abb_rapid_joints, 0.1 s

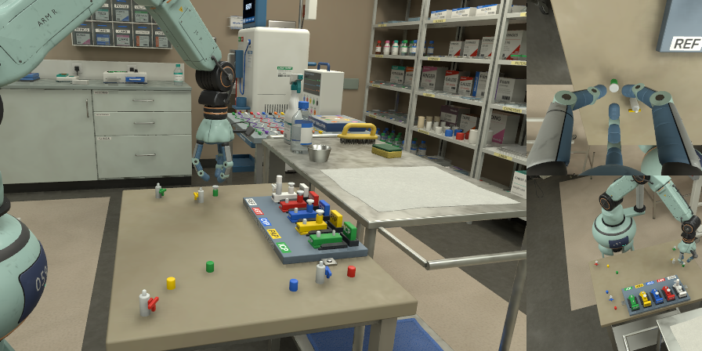R joints -35 37 92 -6 45 158, 436 312 56, 0 0 -100, -49 -87 0, 27, tips 0 -22 147, 18 11 146, -19 11 147. Torso joints 291. Base. Camera 262 -757 374, 26 92 -28, 96 -26 4
MoveAbsJ [-34.8,37.4,92.4,-5.6,44.9,158.2], vmax, fine, tool0;
g_MoveTo 26.8;
Set_thumb [0.0,-21.5,146.6];
Set_index [18.4,10.8,146.5];
Set_middle [-18.5,10.6,146.5];
Set_torso [291.5];
Set_base [0.0,0.0,0.0];

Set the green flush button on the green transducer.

MoveAbsJ [-34.6,39.2,92.4,-5.7,43.0,158.3], vmax, fine, tool0;
g_MoveTo 27.0;
Set_thumb [0.0,-21.7,146.2];
Set_index [17.8,10.1,146.3];
Set_middle [-17.9,9.9,146.3];
Set_base [0.1,0.0,0.0];
